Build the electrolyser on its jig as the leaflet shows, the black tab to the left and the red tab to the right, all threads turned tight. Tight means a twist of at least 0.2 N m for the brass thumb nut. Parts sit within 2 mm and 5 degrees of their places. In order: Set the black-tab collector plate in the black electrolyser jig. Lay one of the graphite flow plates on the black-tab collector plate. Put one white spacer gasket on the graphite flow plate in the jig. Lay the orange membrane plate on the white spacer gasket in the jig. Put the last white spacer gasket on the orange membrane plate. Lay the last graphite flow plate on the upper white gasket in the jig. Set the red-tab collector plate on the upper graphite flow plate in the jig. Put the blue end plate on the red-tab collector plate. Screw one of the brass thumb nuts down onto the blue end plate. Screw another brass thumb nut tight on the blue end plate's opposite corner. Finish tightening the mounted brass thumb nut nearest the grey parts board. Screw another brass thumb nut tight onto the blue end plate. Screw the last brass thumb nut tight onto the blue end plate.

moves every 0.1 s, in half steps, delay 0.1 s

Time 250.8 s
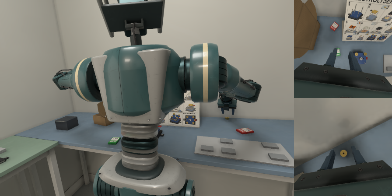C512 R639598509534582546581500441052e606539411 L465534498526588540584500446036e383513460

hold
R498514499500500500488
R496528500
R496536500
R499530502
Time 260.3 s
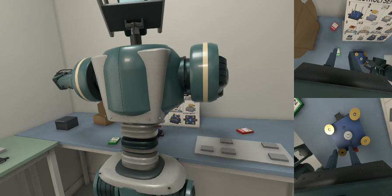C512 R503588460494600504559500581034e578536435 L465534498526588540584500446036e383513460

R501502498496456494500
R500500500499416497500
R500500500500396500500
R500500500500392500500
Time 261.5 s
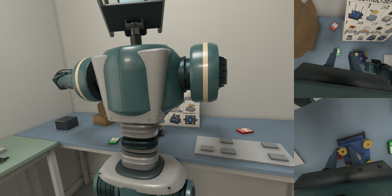C512 R503588460500600500405500532034e575525439 L465534498526588540584500446036e382513460

R500500500500390500500
R500500500500390500500
R500500500500390500500
R500500500500398500500
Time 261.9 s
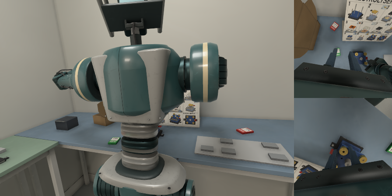C512 R503588460500600500410500456034e574522439 L465534498526588540584500446036e382513460

R500500500500434500500
R500500500500474500500
hold
hold
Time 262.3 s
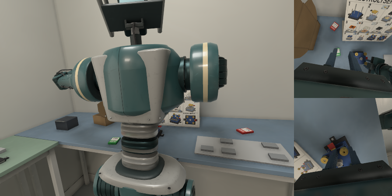C512 R503588460500600500441500419034e574521440 L465534498526588540584500446036e382513460

R500500500500500500481
hold
hold
hold
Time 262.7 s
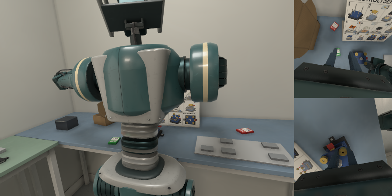C512 R502588459500600500442500419024e574521440 L465534498526588540584500446036e382513460

R503500504500508500500
R503500504500546500500
R503500504500586500500
R503500504501608498500
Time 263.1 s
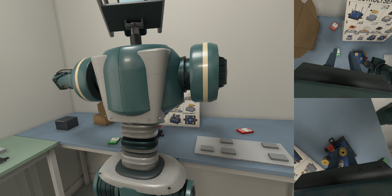C512 R502588459500600500427500432023e574521440 L465534498526588540584500446036e382513460

R503500504501612498500
R503500504500614500500
R503500504500614500500
R503500504501614498500
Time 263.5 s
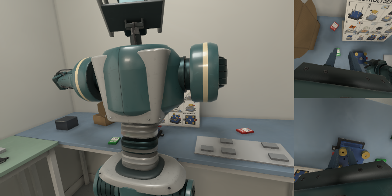C512 R502588459500600500400500504023e575523439 L465534498526588540584500446036e382513460

R503498504501614498500
R503498504500614500500
R503498504500614500500e500522496
R503498504501614498500
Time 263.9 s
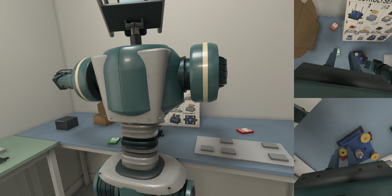C512 R502588459500600500433500574023e575526439 L465534498526588540584500446036e382513460

R503498504500612500500
R503498504498612499500
R503498504498614499500
R503498504501614498500
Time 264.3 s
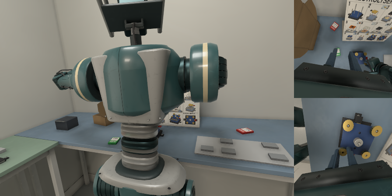C512 R503588459500600500506500600023e575531438 L465534498526588540584500446036e383513460

R502498505501614498500
R500498504500614500500
R500498504500614500500e497528492
R500498504500612500500
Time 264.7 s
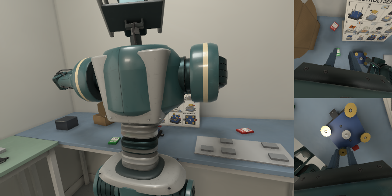C512 R503588459500600500576501565023e575534437 L465534498526588540584500446036e383513460

R500498504500612500500
R500498504500614500500
R500498504501614498500
R500498504501614498500
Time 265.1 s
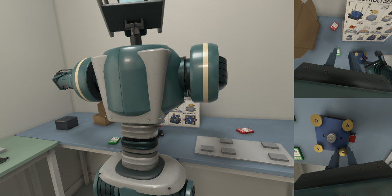C512 R503588459499600500600501491023e574540435 L465534498526588540584500446036e383513460

R500498504500612500500
R500498504500612500500e497508496
R500498504500612500500
R500498504500614500500
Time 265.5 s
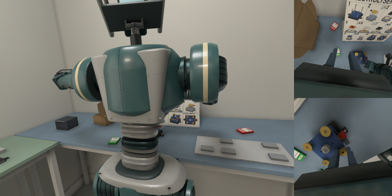C512 R503588459500600500564500423023e573544433 L465534498526588540584500446036e383513460

R500498504500606500500
R500498504500570500500
hold
hold
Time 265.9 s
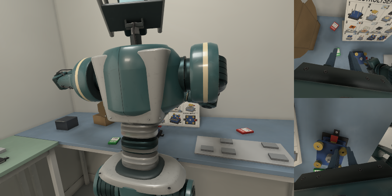C512 R503588459500600500509500400023e571548432 L465534498526588540584500446036e382512460

hold
R500498504500502500510
hold
hold
hold
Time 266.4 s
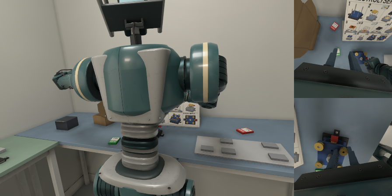C512 R503588460500600500508500400033e571548432 L465534498526588540584500446036e382512460

R501500498500492500500
R499500497500476500500
R499500497500458500500
R501500498500442500500
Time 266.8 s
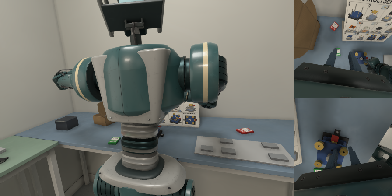C512 R503588460500600500515500401033e572547432 L465534498526588540584500446036e382512460

R503500499500426500500
R500500500500408500500
R500500500500396500500
R500500500500390500500
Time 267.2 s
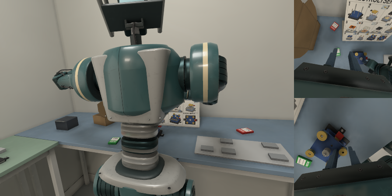C512 R503588460500600500562500422033e573543434 L465534498526588540584500446036e382512460

R502500501500390500500
R502500501500390500500
R500500500500390500500
R500500500500390500500
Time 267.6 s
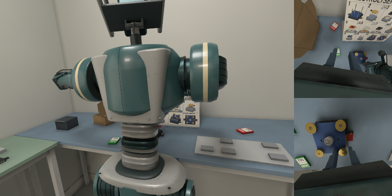C512 R503588460500600500599500489033e574538436 L465534498526588540584500446036e382512460

R500498500500392500500
R500498500499392502500
R500500500499390502500
R502502501500390500500
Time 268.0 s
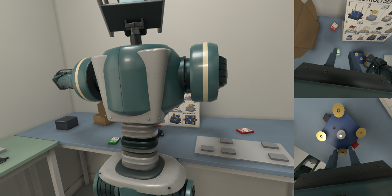C512 R503588460500600500578500562033e575533437 L465534498526588540584500446036e382512460

R500500500500390500500
R500500500500390500500
R500498500499390502500
R501500498499390502500
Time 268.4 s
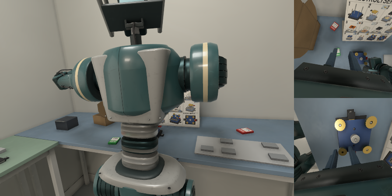C512 R503588460500600500511500599033e575529438 L465534498526588540584500446036e382512460

R500500500500390500500
R500500500500390500500
R500500500500392500500
R500500500500392500500
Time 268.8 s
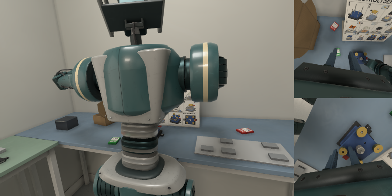C512 R503588459500600500437500578033e575525439 L465534498526588540584500446036e382512460

R500500500500390500500
R500500500499390502500
R500500500499390502500
R500500500500390500500
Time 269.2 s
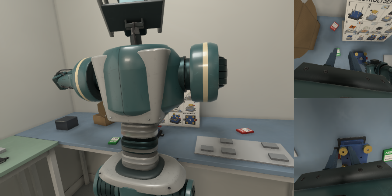C512 R503588460500600500401500511033e575522439 L465534498526588540584500446036e382512460

R500500500500390500500
R500500500500390500500
R500500500500414500500
R500500500500456500500
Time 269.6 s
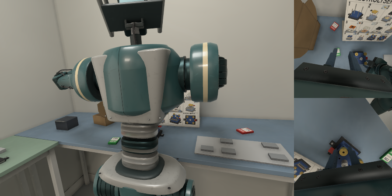C512 R503588460500600500422500438033e574520440 L465534498526588540584500446036e382512460

hold
hold
R500500500500500500482
hold
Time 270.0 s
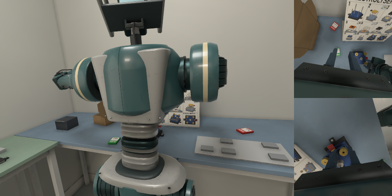C512 R503588460500600500435500424033e574519440 L465534498526588540584500446036e382512460

hold
hold
R503500504500508500500
R503500504500544500500
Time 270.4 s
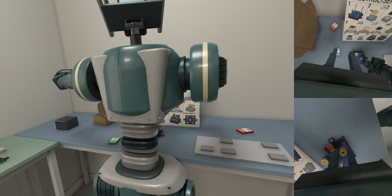C512 R503588459500600500436500423023e574520440 L465534498526588540584500446036e382512460

R503500504500584500500
R503500504501606498500
R503500504501612498500
R503500504501612498500
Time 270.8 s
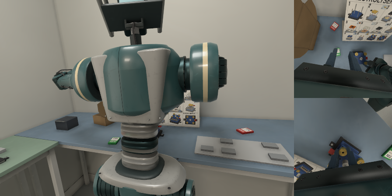C512 R502588459500600500408500462023e574521440 L465534498526588540584500446036e382512460

R503500504501612498500
R503498504501612498500
R503498504501612498500
R503498504499612497500
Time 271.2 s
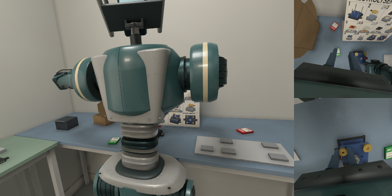C512 R502588459500600500408500539023e575523439 L465534498526588540584500446036e382512460

R504498502498612499500
R504498502501612498500
R504498502501612498500
R504498502501612498500e500522496
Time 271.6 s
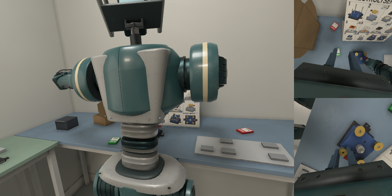C512 R502588459500600500462500593023e575526439 L465534498526588540584500446036e382512460

R504498502500612500500
R504498502498610499500
R504498502498610499500
R504498502499612497500
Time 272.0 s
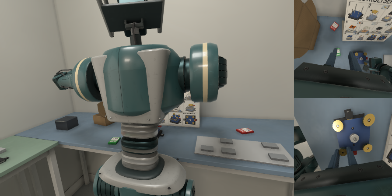C512 R502588459499600500539500592023e575530438 L465534498526588540584500446036e382513460

R503498499501612498500
R503498499500610500500
R503498499500610500500
R502498501498610499500
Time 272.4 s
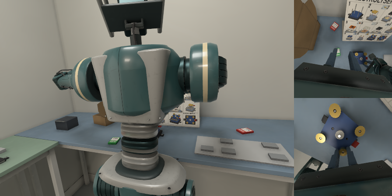C512 R503588460500600500593500538023e575534437 L465534498526588539584500446036e383513460

R502498501498610499500
R500498500500610500500
R500498500500610500500
R500498500500610500500e492532489
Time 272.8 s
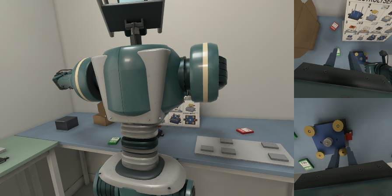C512 R503588460500600500592500461023e574539435 L465534498526588540584500446036e383513460

R500498500500610500500
R500498500500610500500
R500498500500602500500
R499498502500566500500
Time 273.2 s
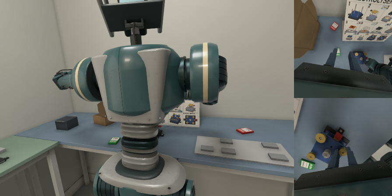C512 R503588459500600500537500407023e573545433 L465534498526588540584500446036e382513460

hold
R499498502500504500500
hold
R499498502500500500510
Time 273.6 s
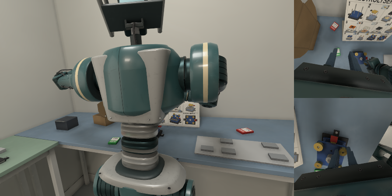C512 R503588459500600500509500400023e572547432 L465534498526588540584500446036e382513460

hold
hold
hold
R501500498498492499500
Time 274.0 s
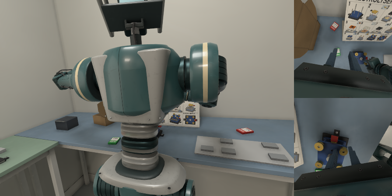C512 R503588460500600501508501400033e572547432 L465534498526588540584500446036e382513460

R501500498500456500500
R500500500500416500500
R500500500500394500500
R500500500500392500500
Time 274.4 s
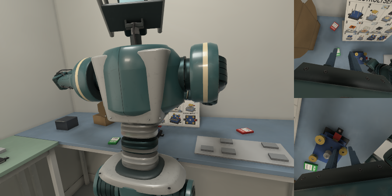C512 R503588460500600500546500411033e573545433 L465534498526588540584500446036e382513460

R500500500500390500500
R500500500500390500500
R502500501500390500500
R501500498500392500500
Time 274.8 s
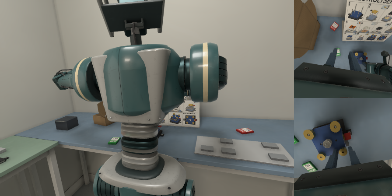C512 R503588460500600500595500470033e574539435 L465534498526588540584500446036e382513460

R500500500500392500500
R500500500500390500500
R500500500499390502500
R501500498499390502500
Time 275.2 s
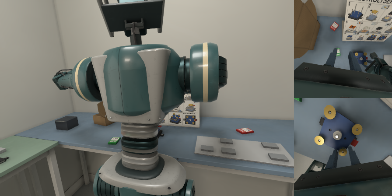C512 R503588460500600500589500546033e575534437 L465534498526588540584500446036e382513460

R500500500500390500500
R500500500500390500500
R500500500500390500500
R502500501500390500500
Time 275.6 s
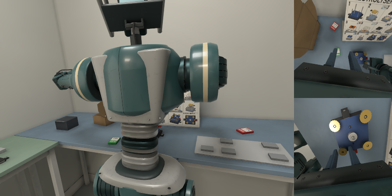C512 R503588460500600500530500595033e575530438 L465534498526588540584500446036e382513460

R500500500500390500500
R499498502499392502500
R500500500500392500500
R500500500500390500500
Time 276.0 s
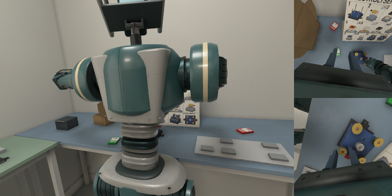C512 R503588460500600500454500589033e575526439 L465534498526588540584500446036e382513460

R500500500500390500500
R500500500500390500500
R500500500500390500500
R500498500500390500500
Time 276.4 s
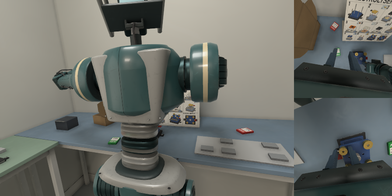C512 R503588460500600500405500530033e575523439 L465534498526588540584500446036e382513460

R500500500500390500500
R500500500500390500500
R500500500500390500500
R500500500500398500500
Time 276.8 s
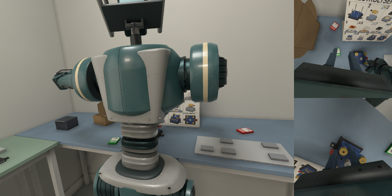C512 R503588460500600501411500454033e574520440 L465534498526588540584500446036e382513460

R500500500498434499500
R500500500498474499500
R500500500500496500500
hold
